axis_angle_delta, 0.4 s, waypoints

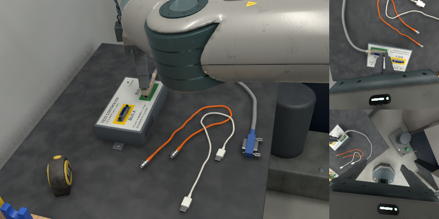R 673 88 387, 0 0 -100, 0 -100 0, 128. L 721 475 98, 0 0 -100, -89 46 0, 7. Camera 47 727 622, 69 -31 -65, -47 -88 -8

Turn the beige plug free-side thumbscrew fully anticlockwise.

right position: 0.0 0.0 0.0; rotation: 0.47 -0.88 0.07 0.1
left position: -0.1 0.0 0.0; rotation: 0.00 0.00 1.00 41.2; gripper: 0.0
